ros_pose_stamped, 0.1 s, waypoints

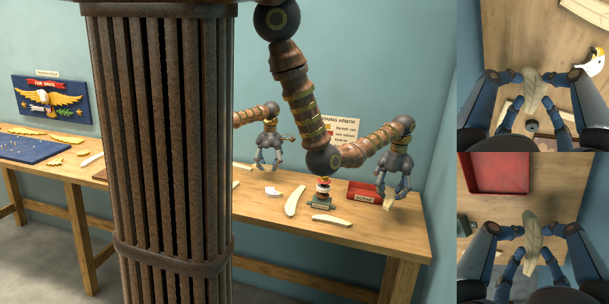R 491 -638 979, 0 -1 -100, -68 -73 0, 53, tips 0 -36 178, 37 1 178, 1 36 178, -36 -1 178. L 632 -94 940, 0 0 -100, -55 -84 0, 61, tips 0 41 179, 39 -1 178, 1 -39 178, -41 1 179. Base. Camera -899 -510 1664, 85 35 -38, 38 -92 0
right_pose: {position: {x: 0.4913, y: -0.6384, z: 0.9789}, orientation: {x: 0.930, y: -0.366, z: 0.003, w: 0.003}}
right_gripper: {position: 0.0532}
right_thumb: {thumb_x: 0.0000, thumb_y: -0.0364, thumb_z: 0.1781}
right_index: {index_x: 0.0369, index_y: 0.0007, index_z: 0.1784}
right_middle: {middle_x: 0.0012, middle_y: 0.0364, middle_z: 0.1785}
right_ring: {ring_x: -0.0357, ring_y: -0.0009, ring_z: 0.1784}
left_pose: {position: {x: 0.6318, y: -0.0936, z: 0.9404}, orientation: {x: 0.958, y: -0.287, z: 0.003, w: 0.000}}
left_gripper: {position: 0.0606}
left_thumb: {thumb_x: 0.0000, thumb_y: 0.0407, thumb_z: 0.1786}
left_index: {index_x: 0.0393, index_y: -0.0011, index_z: 0.1781}
left_middle: {middle_x: 0.0013, middle_y: -0.0395, middle_z: 0.1781}
left_ring: {ring_x: -0.0413, ring_y: 0.0006, ring_z: 0.1787}
base: {forward: 0.0000, left: 0.0000, turn_left: 0.000}

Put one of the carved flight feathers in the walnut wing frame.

right_pose: {position: {x: 0.4911, y: -0.6382, z: 0.9999}, orientation: {x: 0.933, y: -0.360, z: 0.000, w: 0.000}}
right_gripper: {position: 0.0388}
right_thumb: {thumb_x: 0.0000, thumb_y: -0.0332, thumb_z: 0.1770}
right_index: {index_x: 0.0290, index_y: -0.0031, index_z: 0.1754}
right_middle: {middle_x: -0.0010, middle_y: 0.0299, middle_z: 0.1756}
right_ring: {ring_x: -0.0297, ring_y: 0.0036, ring_z: 0.1763}
left_pose: {position: {x: 0.6320, y: -0.0939, z: 0.9426}, orientation: {x: 0.958, y: -0.287, z: -0.003, w: -0.002}}
left_gripper: {position: 0.0456}
left_thumb: {thumb_x: 0.0000, thumb_y: 0.0362, thumb_z: 0.1769}
left_index: {index_x: 0.0344, index_y: 0.0037, index_z: 0.1763}
left_middle: {middle_x: -0.0035, middle_y: -0.0355, middle_z: 0.1769}
left_ring: {ring_x: -0.0333, ring_y: -0.0008, ring_z: 0.1760}
base: {forward: 0.0004, left: -0.0007, turn_left: 0.000}
